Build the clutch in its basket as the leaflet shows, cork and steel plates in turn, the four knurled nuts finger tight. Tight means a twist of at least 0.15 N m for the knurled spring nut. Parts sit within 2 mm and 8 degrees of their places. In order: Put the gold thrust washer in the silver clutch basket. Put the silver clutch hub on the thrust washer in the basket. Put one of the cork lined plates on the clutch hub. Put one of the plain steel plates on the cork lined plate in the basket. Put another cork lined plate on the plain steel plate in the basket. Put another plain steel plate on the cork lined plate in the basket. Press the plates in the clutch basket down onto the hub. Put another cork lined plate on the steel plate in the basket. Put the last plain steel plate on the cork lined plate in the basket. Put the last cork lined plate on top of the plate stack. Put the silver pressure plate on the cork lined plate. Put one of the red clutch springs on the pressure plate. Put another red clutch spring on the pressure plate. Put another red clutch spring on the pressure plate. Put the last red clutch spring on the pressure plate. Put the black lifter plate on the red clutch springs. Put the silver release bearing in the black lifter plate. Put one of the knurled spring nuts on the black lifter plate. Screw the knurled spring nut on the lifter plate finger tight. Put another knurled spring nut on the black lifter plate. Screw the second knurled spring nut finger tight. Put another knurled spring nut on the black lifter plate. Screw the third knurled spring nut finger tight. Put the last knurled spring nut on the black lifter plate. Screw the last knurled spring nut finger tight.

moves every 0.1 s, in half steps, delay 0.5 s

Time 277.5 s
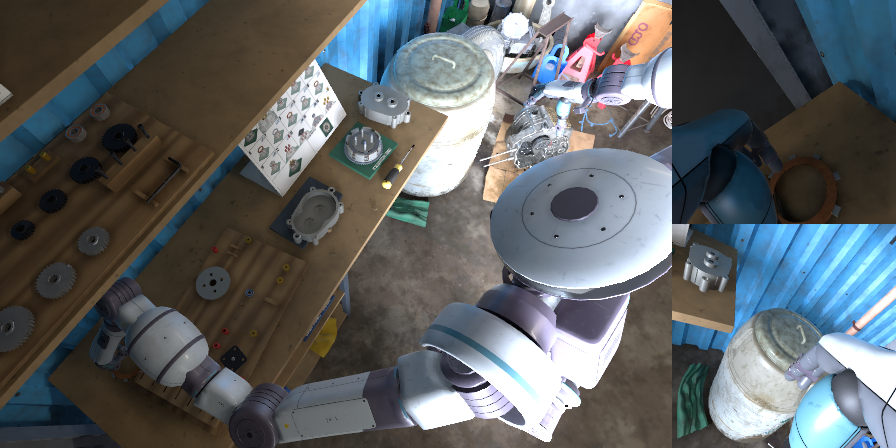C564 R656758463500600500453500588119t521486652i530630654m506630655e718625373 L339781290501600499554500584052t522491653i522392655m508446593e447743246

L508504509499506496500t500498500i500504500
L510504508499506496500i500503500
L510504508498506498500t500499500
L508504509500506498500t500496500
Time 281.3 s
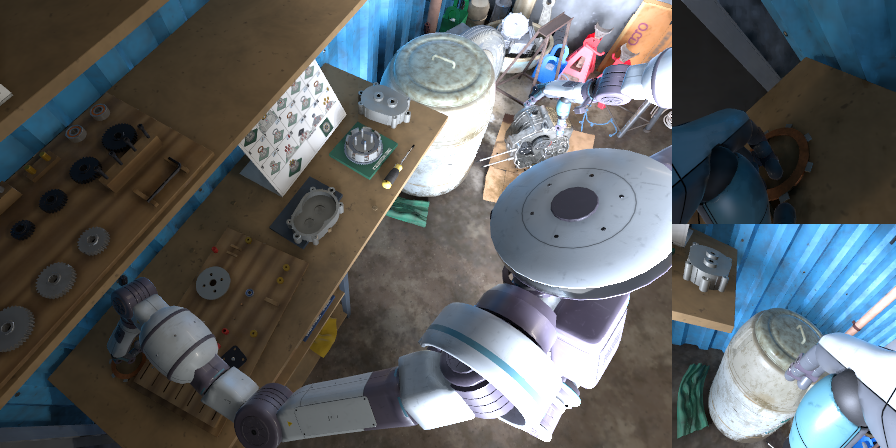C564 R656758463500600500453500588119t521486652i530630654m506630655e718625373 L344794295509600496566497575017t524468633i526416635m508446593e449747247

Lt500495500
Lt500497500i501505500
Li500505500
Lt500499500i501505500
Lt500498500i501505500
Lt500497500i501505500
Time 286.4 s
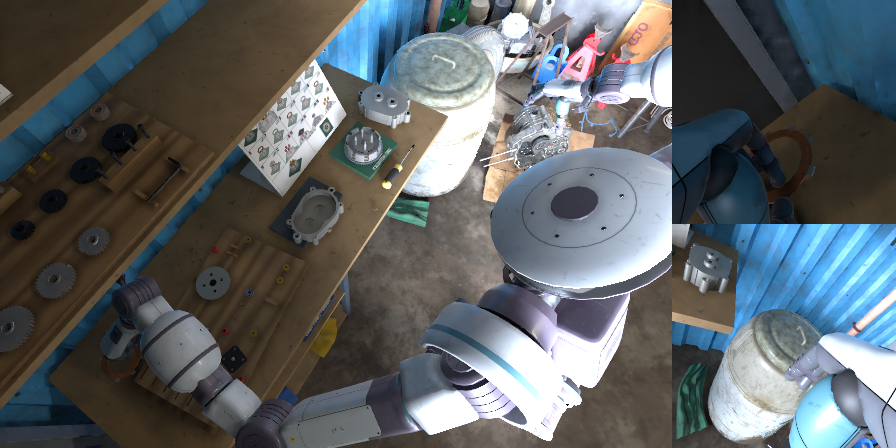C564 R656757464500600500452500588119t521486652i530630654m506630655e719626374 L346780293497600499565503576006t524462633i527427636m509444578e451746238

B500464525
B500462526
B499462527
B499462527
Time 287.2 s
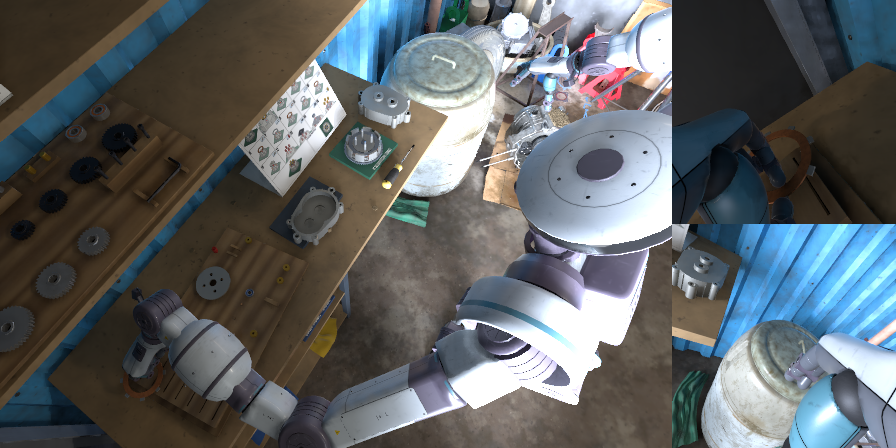C564 R651758489500600500442500581119t521486652i530630654m506630655e724626405 L364780281497600499556503583006t524462633i527427636m509444578e473746239

B500475518
B499479515
L500502498 B499485511
B500490507
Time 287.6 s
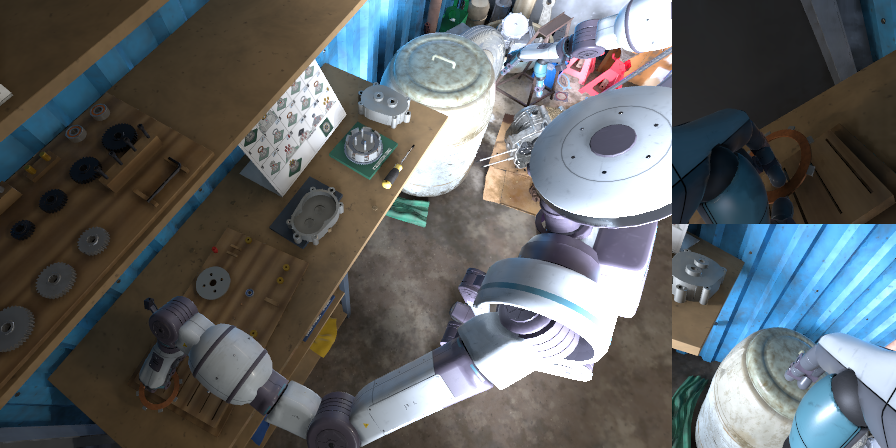C564 R647758502500600500437500577119t521486652i530630654m506630655e725625426 L375779276497600499550503586006t524462633i527427636m509444578e488746241

hold
hold
hold
hold
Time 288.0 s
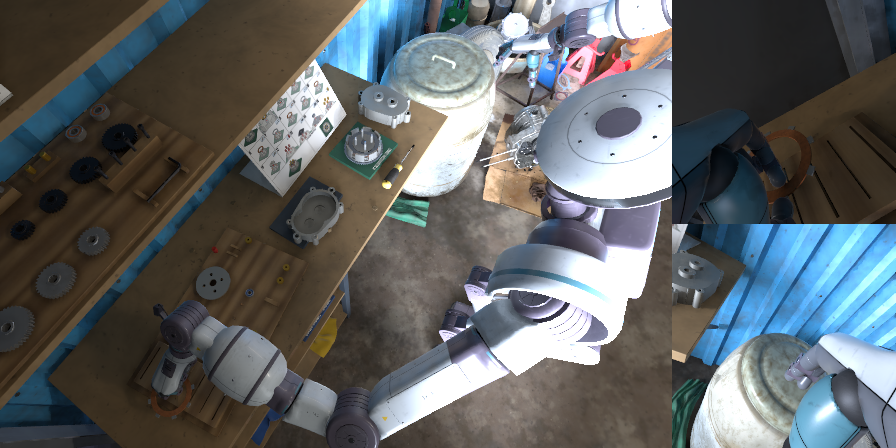C564 R643758512500600500433500574119t521486652i530630654m506630655e725625440 L383779272497600498546503589006t524462633i527427636m509444578e498746243

hold
hold
hold
hold
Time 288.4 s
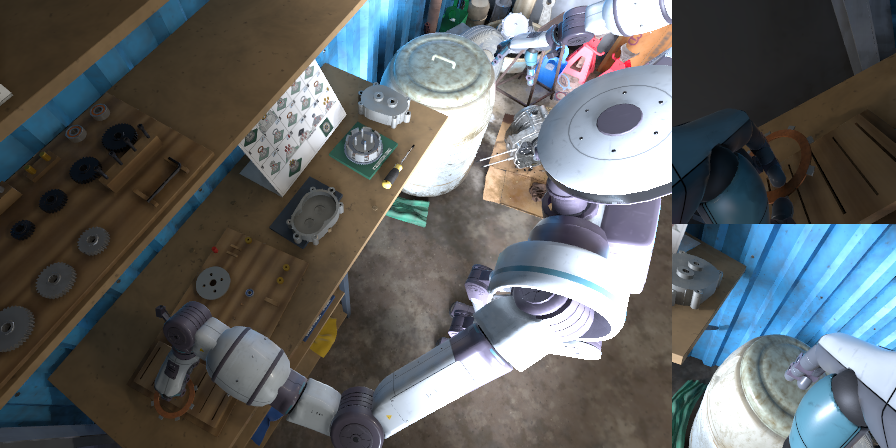C564 R642758514500600500432500573119t521486652i530630654m506630655e725625443 L385780271497600498544503590006t524462633i527427636m509444578e500746244

hold
L503478504500502500500
L508456513500506500500
L527442536500510500500
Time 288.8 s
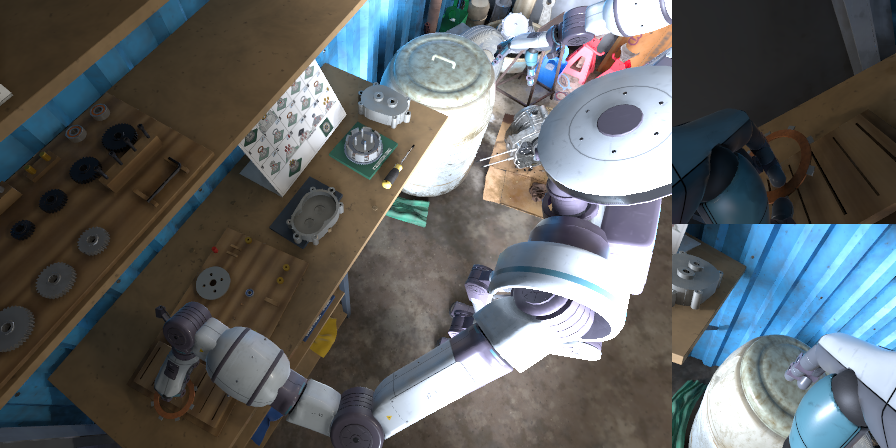C564 R642758514500600500432500573119t521486652i530630654m506630655e725626443 L385780271497600498544503590006t524462633i527427636m509444578e500746243

L548450560500514500500
L559460579500520500500e508504488
L564472586500526498500e510506488
L567482589500530498500e510508490
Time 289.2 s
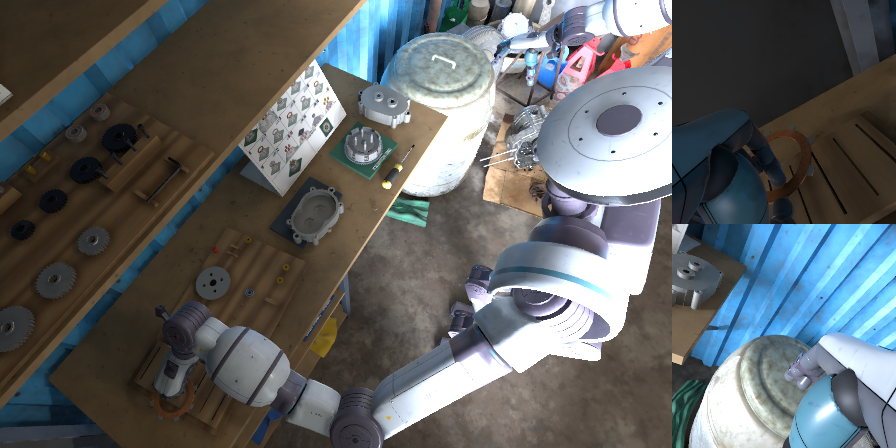C564 R642758514500600500432500573119t521486652i530630654m506630655e725626443 L385777271497600499545503589006t524462633i527427636m509444578e500746243

L570488593502532498500e511512492
L568492595502532498500e508512499
L568494595502532498500t501491497i502509495
L570496595502528498500
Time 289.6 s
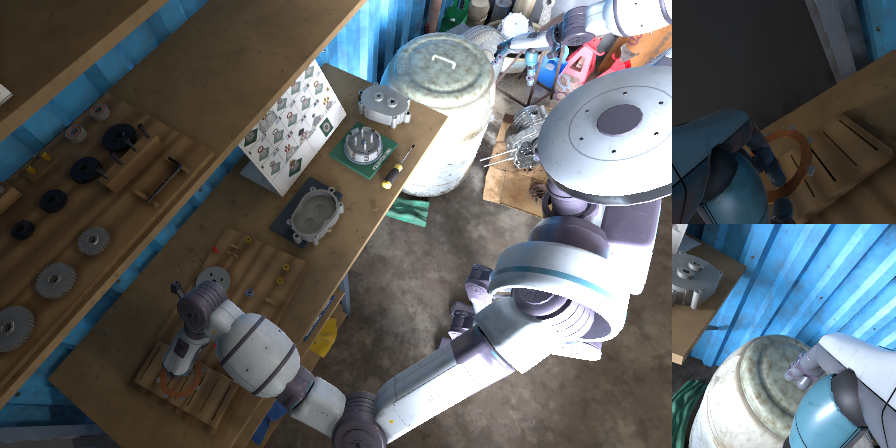C564 R642758514500600500432500573119t521486652i530630654m506630655e725626443 L395767284496600499556504583006t524462633i527427636m509444578e501745241

L570498595502526498500
L570498595500526498500e494516525
L568500595500526498500e493516528
L568500595502524498500e492518534
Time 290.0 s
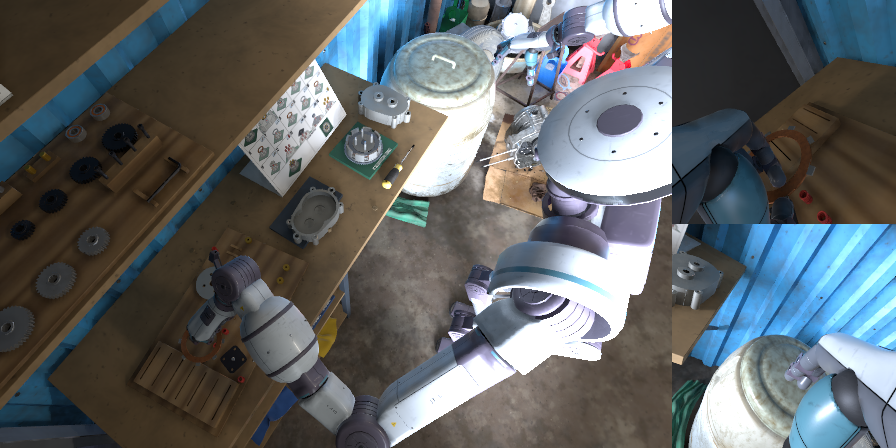C564 R642758514500600500432500573119t521486652i530630654m506630655e725625443 L407765301495600499571504571006t524462633i527427636m509444578e503747239

L568500595502522498500e491520540
L571500597502524498500e490520545
L570500595500524500500e491520548
L570502593500524500500e489514549
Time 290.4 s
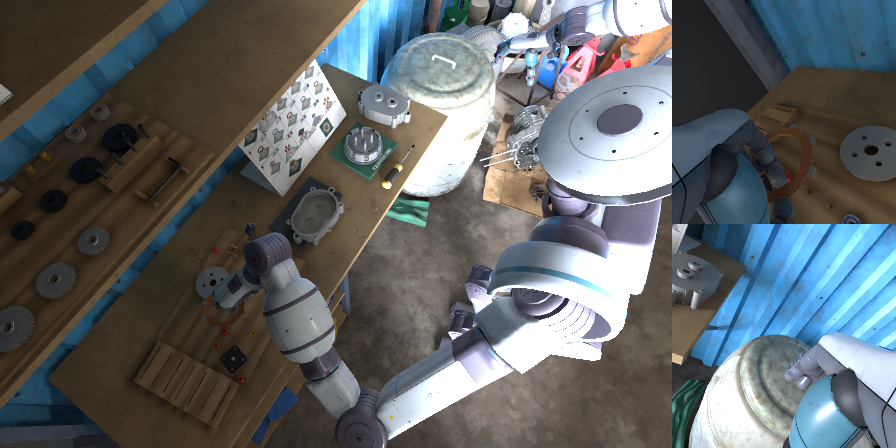C564 R642758514500600500432500573119t521486652i530630654m506630655e725626443 L424764323495600500584504553006t523462634i527427636m509444578e503751243

L568500593502524498500e482502546
L568500593502524498500e478494547
L568498593500524498500e477492551
L568498595500524500500e478492555
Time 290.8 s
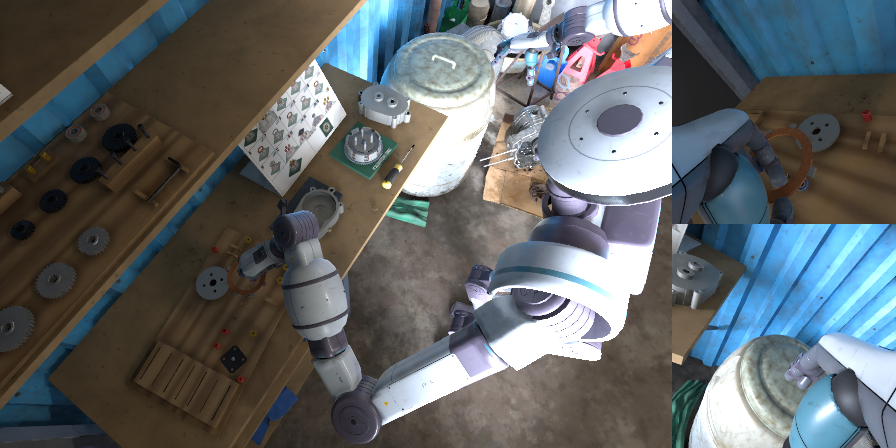C564 R642758514500600500432500573119t521486652i530630654m506630655e725626443 L438764342496600501592503538006t523462634i527427636m509444578e501755251

L568500595502524500500e480496559
L568500593502524498500e483500564
L568498593502524498500e488502569
L568498593502522498500e491506575
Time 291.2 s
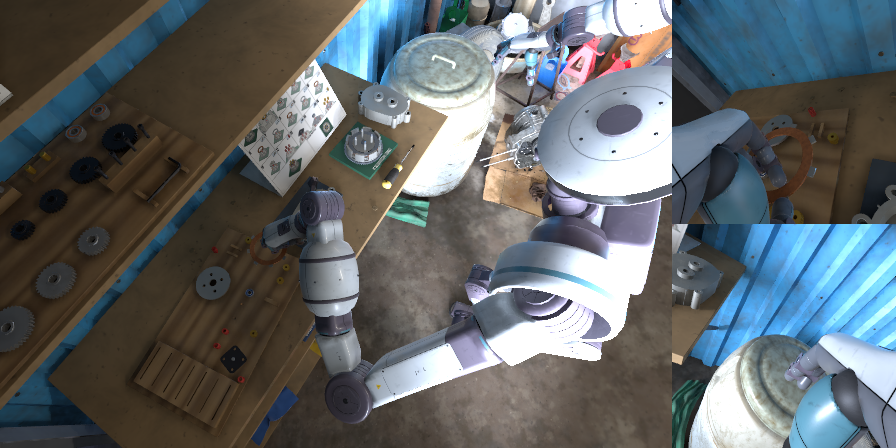C564 R642758514500600500432500573119t521486652i530630654m506630655e725625443 L453764362496600502597504522006t523462634i527427636m509444578e498756261

L568500593502522500500e494508578
L568500593500524500500e496510580
L568498593500524500500e501506581
L568500593502524498500e503506581
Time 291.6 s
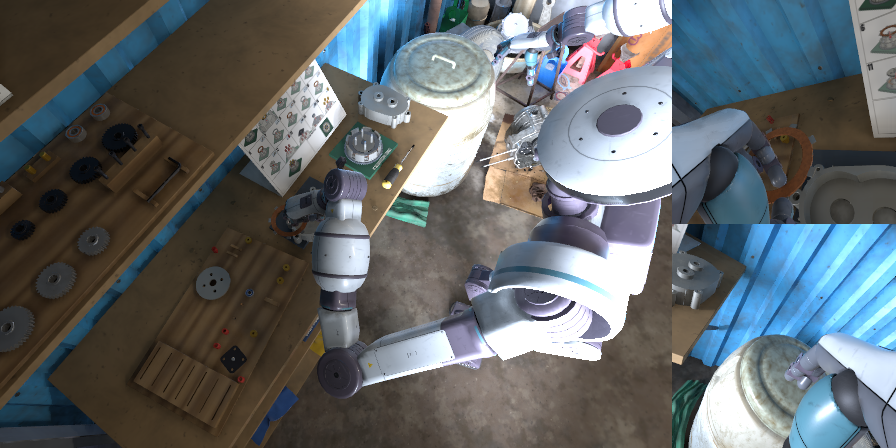C564 R642758514500600500432500573119t521486652i530630654m506630655e725625443 L467763381496600502600503505006t523462634i527427635m509444578e494755273

L568500593502524500500e504504579
L570502593502526500500e506504578
L568500593502528500500e510500575
L568502593502530500500e511500573
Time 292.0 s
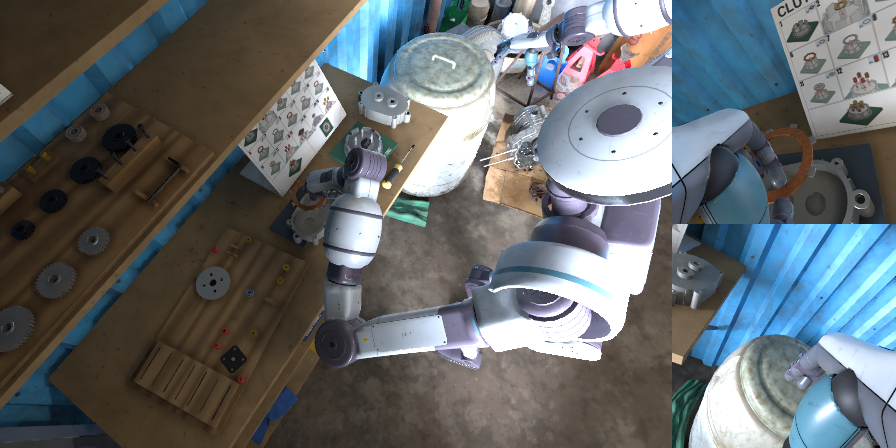C564 R642758514500600500432500573119t521486652i530630654m506630655e725625443 L480763398497600503600503491006t523462634i527427635m509444578e492756290

L568502593502534500500e513496569
L568506591502534500500e514498565
L565506590502534500500e503478560
L565512590502524500500e489446561
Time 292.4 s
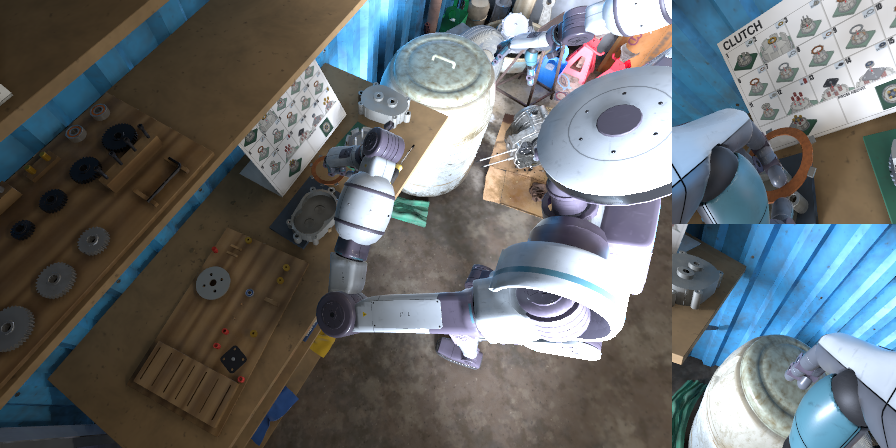C564 R642758514500600500432500573119t521486652i530630654m506630655e725625443 L494763418497600503596503473006t523462634i527427635m509444578e493757307

L560518583502514500500e489440563
L544528561502506498500t503491496e502472544
L527536536502504498500
L511524514
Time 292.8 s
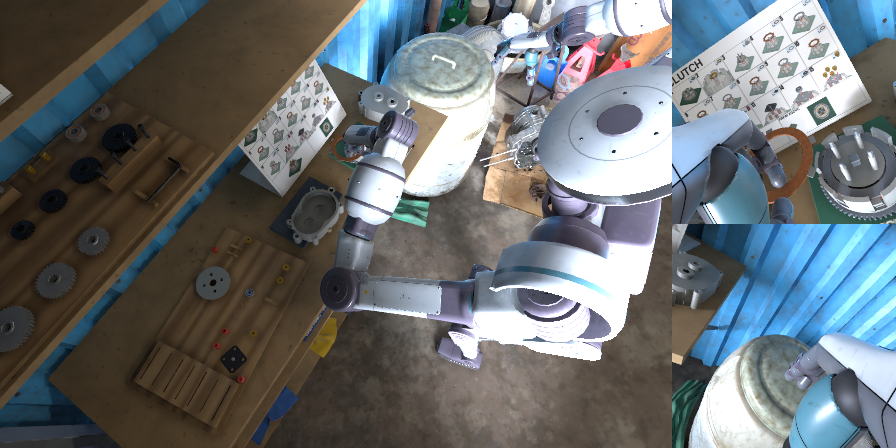C564 R642758514500600500432500573119t521486652i530630654m506630655e725625443 L510764439498600504586503450006t523462634i527427635m509444578e496756322

L502510502502502500500
hold
L498500498502500500500
L498500500502500498500
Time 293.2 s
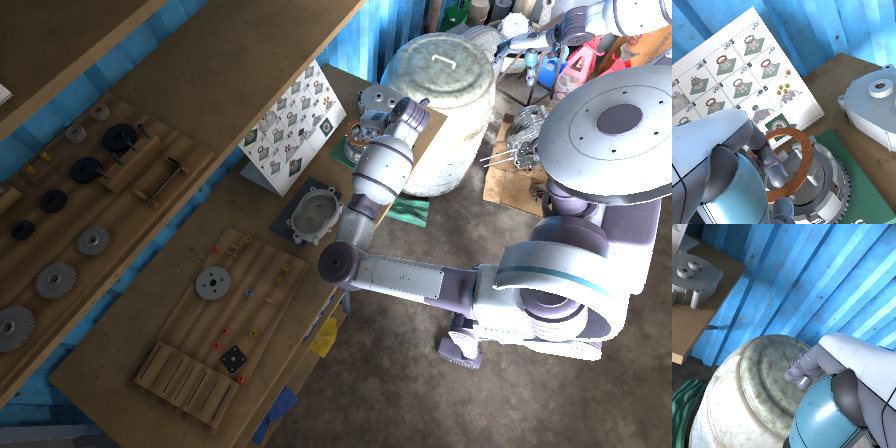C564 R642758514500600500432500573119t521486652i530630654m506630655e725626443 L521769454499600503581503441006t524462634i527427635m509444578e495747335

L498502500497502496500
L496506501493504495500
L496514503495504495500
L498520502497502496500
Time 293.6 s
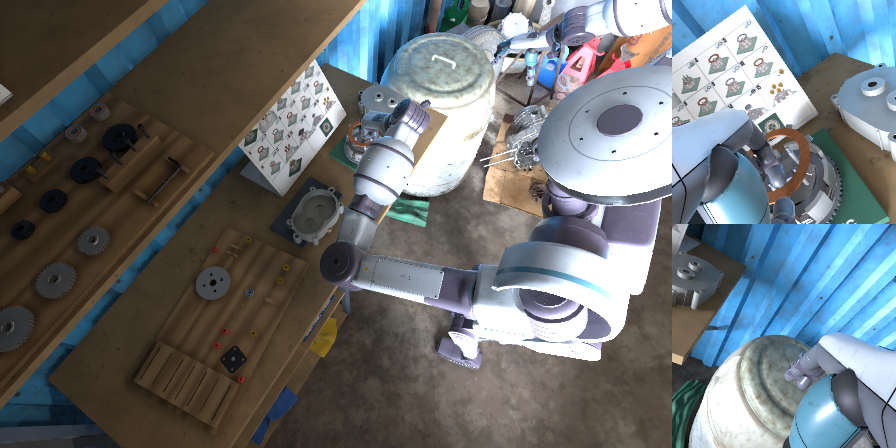C564 R642758514500600500432500573119t521486652i530630654m506630655e725626443 L522771455499600504580503440006t525462634i527427635m509444578e496748336

L500526500
L500526500
L500528498
L500524500
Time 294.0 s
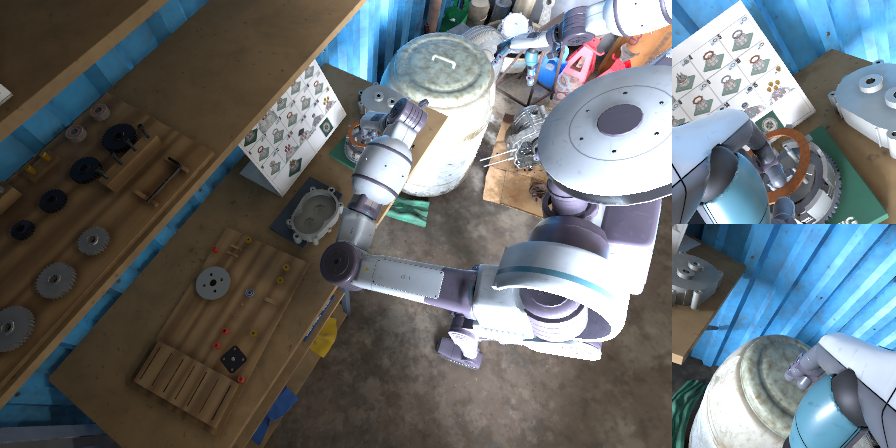C564 R642758514500600500432500573119t521486652i530630654m506630655e725626443 L522772455502600501579500439006t525462634i527427635m509444578e496748336

L500516500
Le498498498
hold
hold
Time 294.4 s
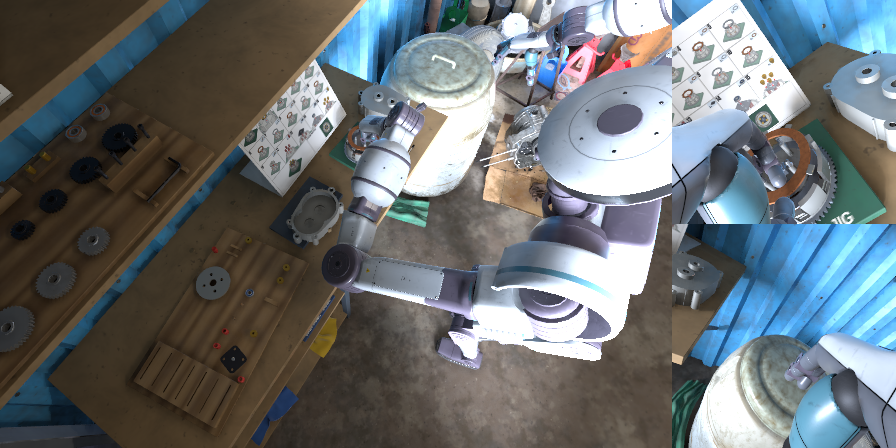C564 R642758514500600500432500573119t521486652i530630654m506630655e725626443 L522777455503600501579498439006t525462634i527427635m509444578e497750335

L500506500500502498500
L500502500
L500500500
hold
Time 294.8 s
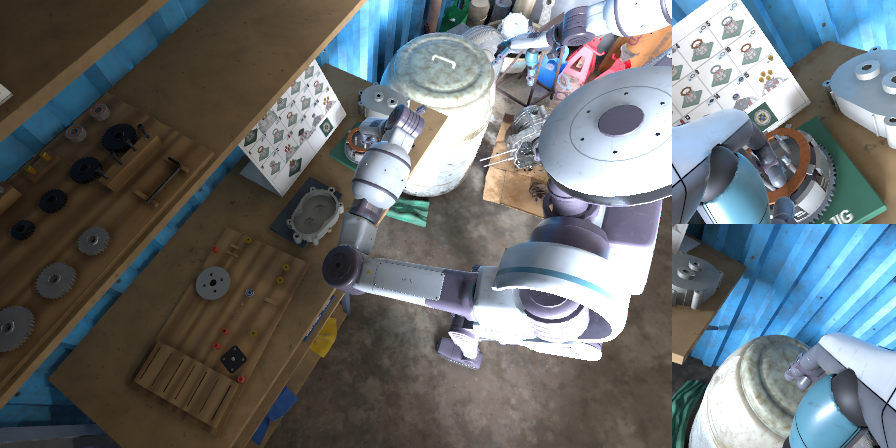C564 R642758514500600500432500573119t521486652i530630654m506630655e725626443 L521779455502600501579499439006t525462634i527427635m509444578e497751334

hold
L500500500
L500498500
hold
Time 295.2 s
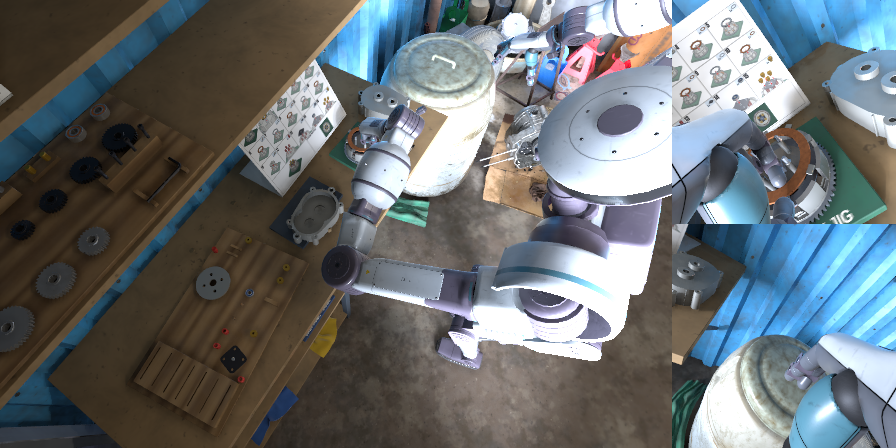C564 R642758514500600500432500573119t521486652i530630654m506630655e725626443 L521779455502600501579499438006t525462634i527427635m509444578e497751334

hold
hold
Lt500495498i500504498
Lt499500500i500501500
Lt500501500i500499500
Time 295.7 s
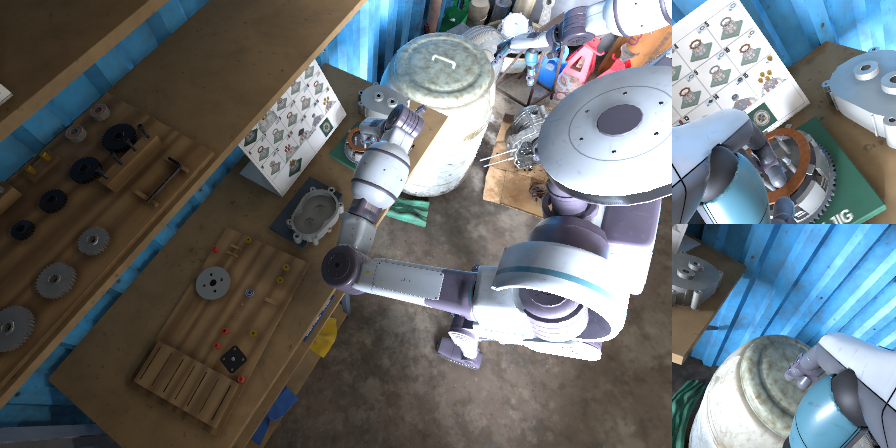C564 R642758514500600500432500573119t521486652i530630654m506630655e725626443 L521778455502600501578499438006t525462634i527427635m509444578e497751334

hold
Lt501502500i500498500
Lt500502500i500498500
Lt500505500i499495500m500500501
Lt499503500i499494500m500501506
Lt499500500m500501507
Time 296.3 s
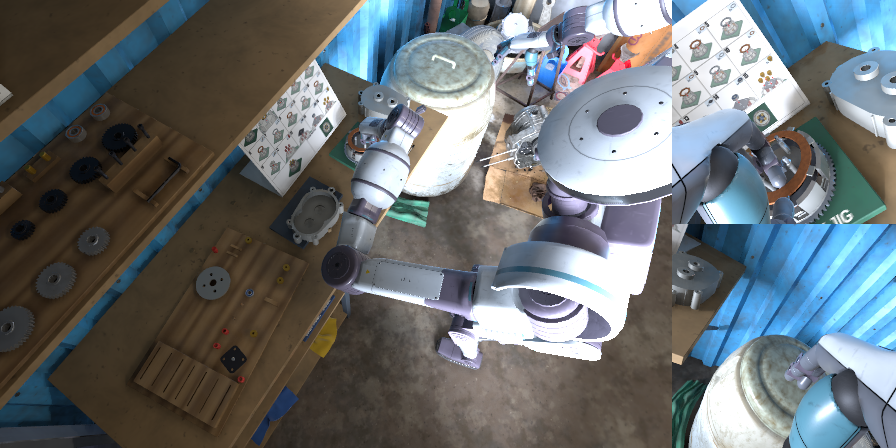C564 R642758514500600500432500573119t521486652i530630654m506630655e725626443 L521778455503600501578499438006t524462634i527427636m509444578e497751334

Lm500500507
L500490500m500500507
L500472500m500500506
L500456502m500501506
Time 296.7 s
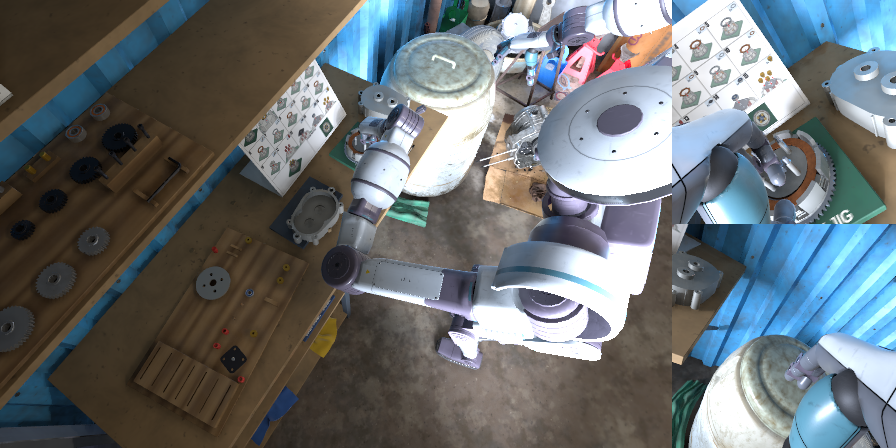C564 R642758514500600500432500573119t521486652i530630654m506630655e725626443 L521778455502600501578499438012t525466634i527423636m509444579e497751334

L502452502
L502462500
hold
L498496500498500500500
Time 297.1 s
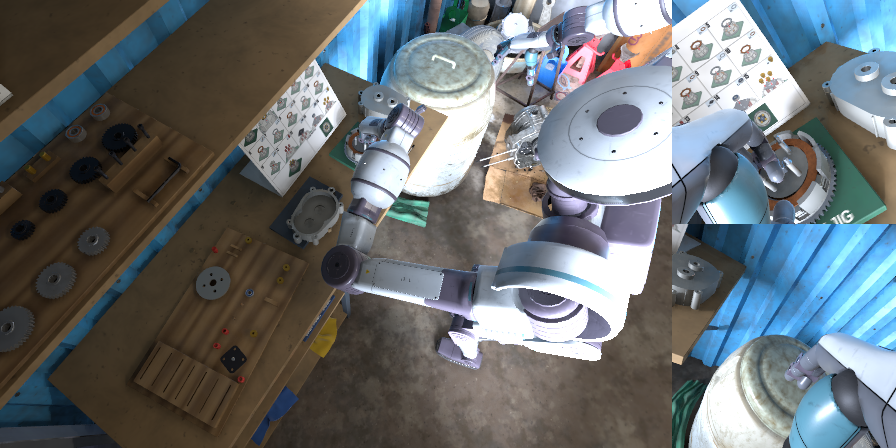C564 R642758514500600500432500573119t521486652i530630654m506630655e725626443 L521777455503600501579499438012t524465634i526420636m509445588e497751334

hold
L500500500
L494494491t500503500i499496500e492492491
L480482479t500507501i499493500e484486479
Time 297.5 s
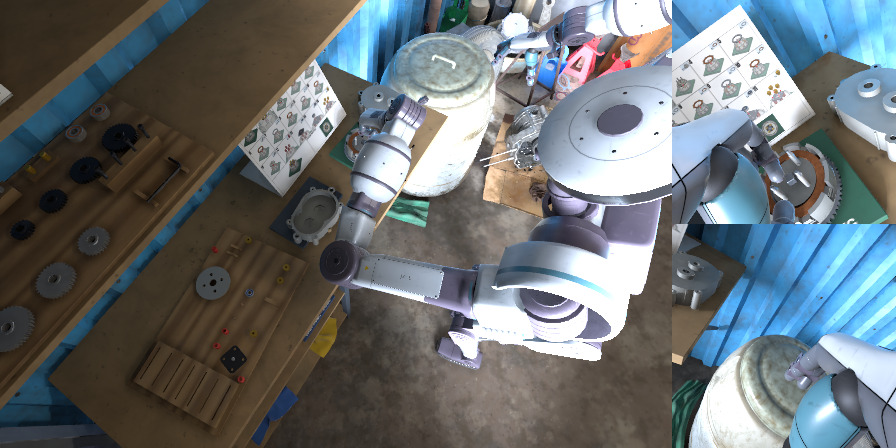C564 R642758514500600500432500573119t521486652i530630654m506630655e725626443 L522768456503600501578499438012t524465634i526419636m509446593e496747337

L458476459t500509500i499491500e476486456
L438480438500498500500e473490430
L423486425500496500500t500503499e470492412
L418488419500496500500i500499499e473492405
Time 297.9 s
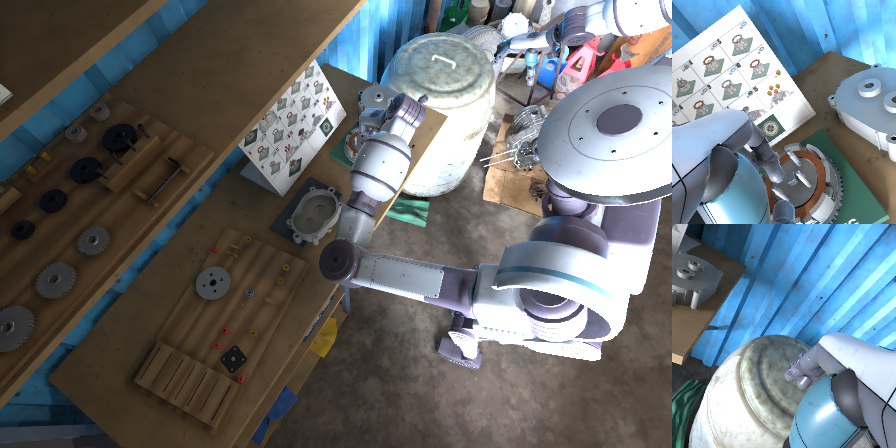C564 R642758514500600500432500573119t521486652i530630654m506630655e725626443 L521768455502600500578498438012t524465634i526419636m509446593e496747337

L418496417500496500500e478494402
L416494418500494500500e482492402
L418498417e486492403
L418498417498496500500e490490402
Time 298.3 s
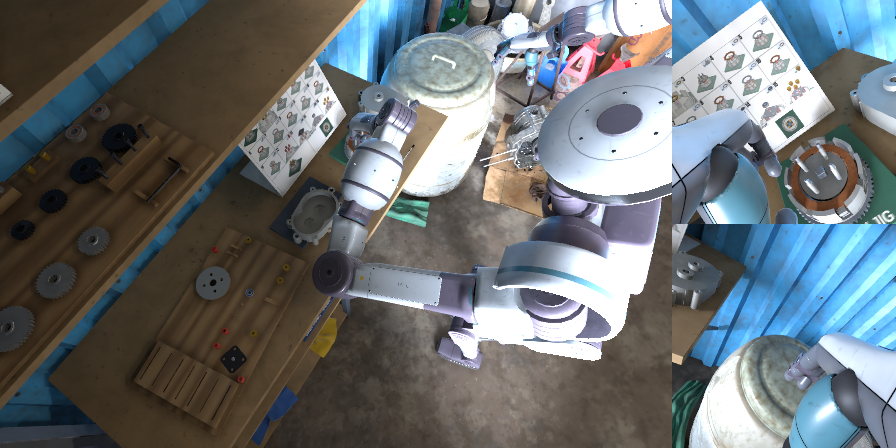C564 R642758514500600500432500573119t521486652i530630654m506630655e725625443 L512764446502600501579499439025t524474634i525410636m509446593e491744328

L415500416498494500500e495488403
L416500418500494500500e499488405
L418502417500496500500e501488406
L418500417500496500500e504484408
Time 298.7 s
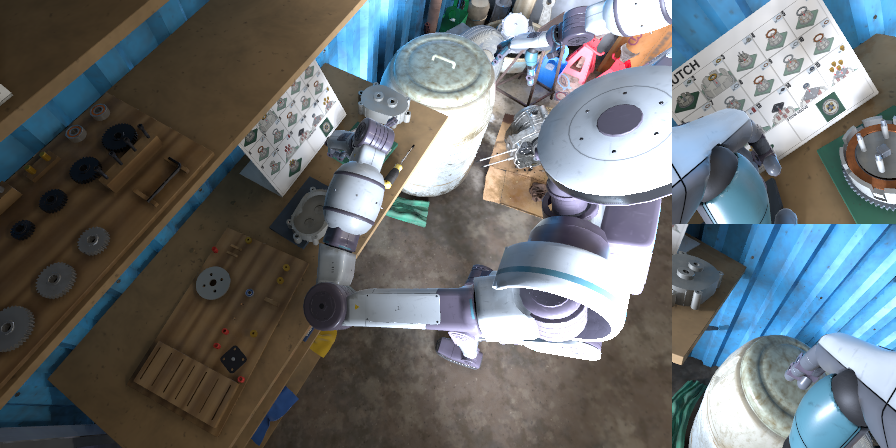C564 R642758514500600500432500573119t521486652i530630654m506630655e725626443 L497763431502600501581499441025t524474633i525410635m509446593e486743308

L418502417500496502500e508484411
L416500418500496502500e511484415
L416502418500496500500e514484420
L416502418500496500500e515482424
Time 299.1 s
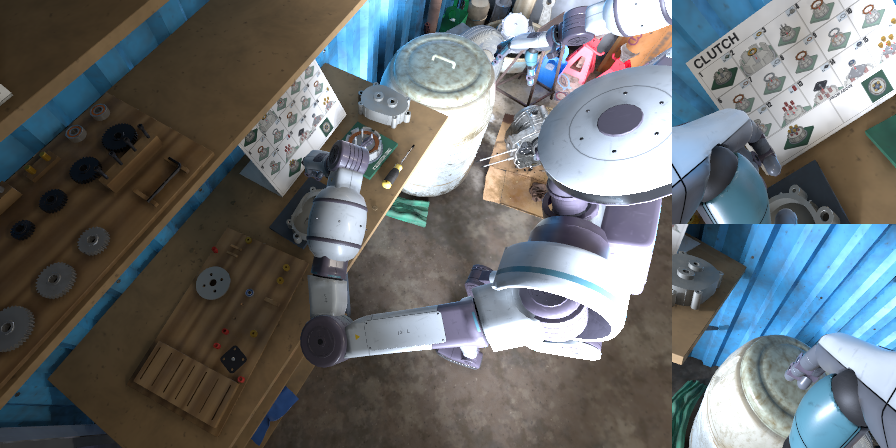C564 R642758514500600500432500573119t521486652i530630654m506630655e725626443 L477763412502600501583499444025t524474633i525410635m509446593e485741288

L418500417500496502500e517480428
L417504415500496500500e518482434
L415502416500496500500e517482440
L417504415500496500500e518482444
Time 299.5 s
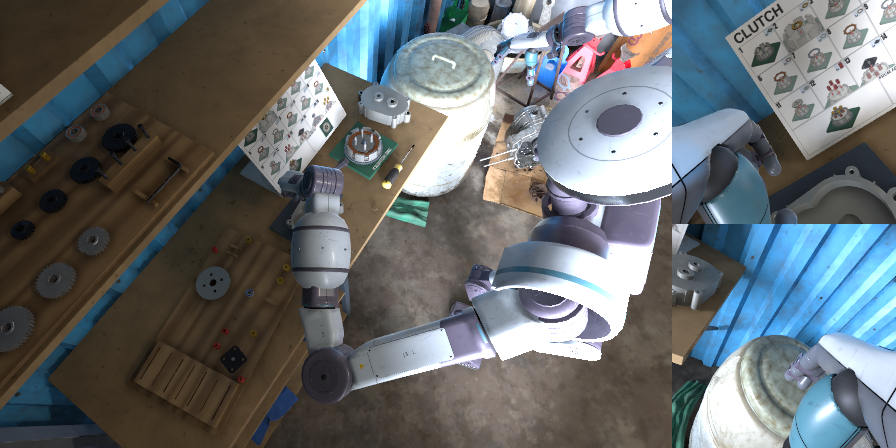C564 R642758514500600500432500573119t521486652i530630654m506630655e725625443 L460763395501600501584500446025t524474633i525410635m509446593e486737269

L418506417500496502500e517484448
L416506418500494502500e516484454
L418512419500494502500e515488461
L418512419500494502500e516488465
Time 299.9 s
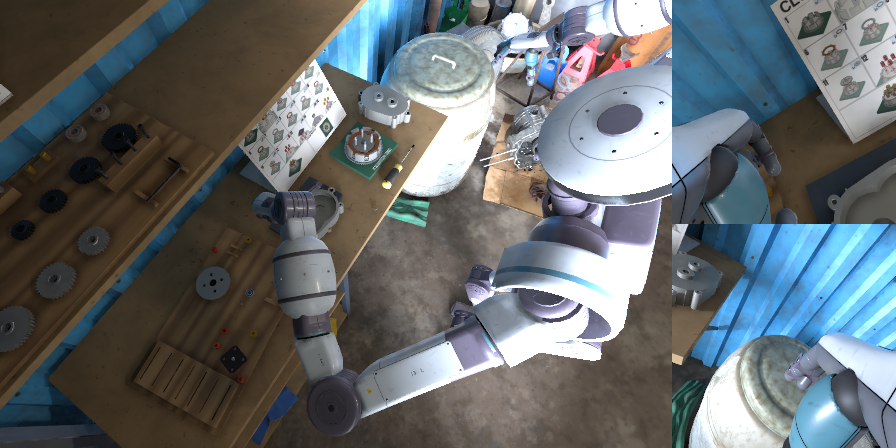C564 R642758514500600500432500573119t521486652i530630654m506630655e725626443 L442763377501600501586499449025t524474633i525410635m509446593e490733254

L420520419e515492471
L418526419500496502500e514496475
L423538423500494502500e511500480
L430554429
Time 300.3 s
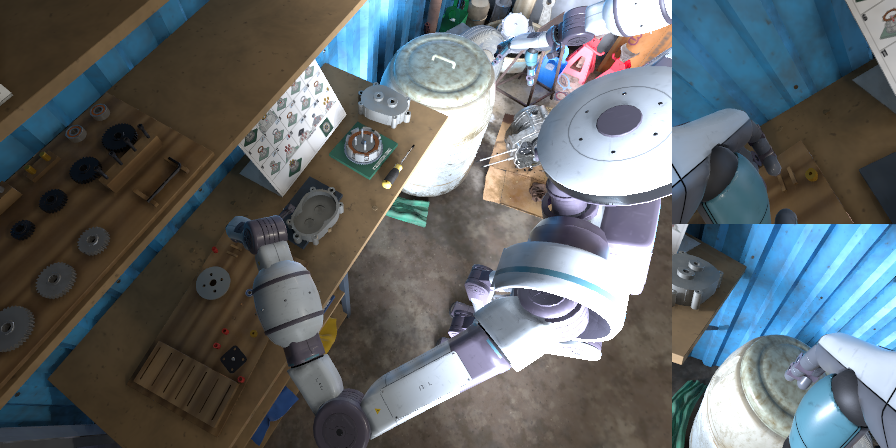C564 R642758514500600500432500573119t521486652i530630654m506630655e725625443 L425765360501600500587500452025t524474633i525410635m509446593e493730244

L446558447498496502500
L468556469
L488542488
L498522498
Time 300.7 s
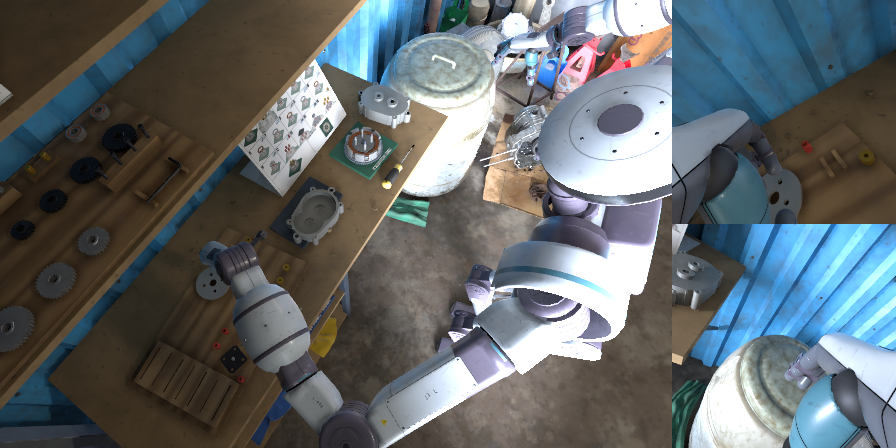C564 R642758514500600500432500573119t521486652i530630654m506630655e725626443 L410768346500600501589500454025t524474633i525410635m509446593e496728238

hold
hold
hold
L501516506
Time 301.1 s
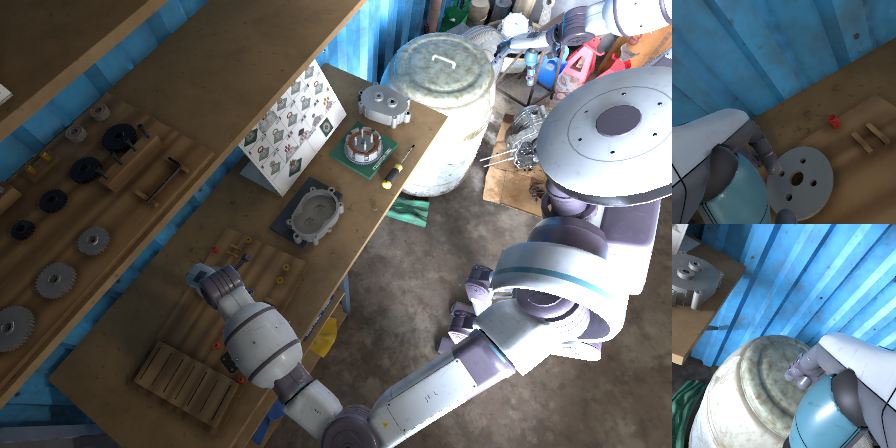C564 R642758514500600500432500573119t521486652i530630654m506630655e725625443 L398781334500600500590500456025t524474633i525410635m509446593e498730236

L500532512
L501540516500502500500
L500534512
L499528506
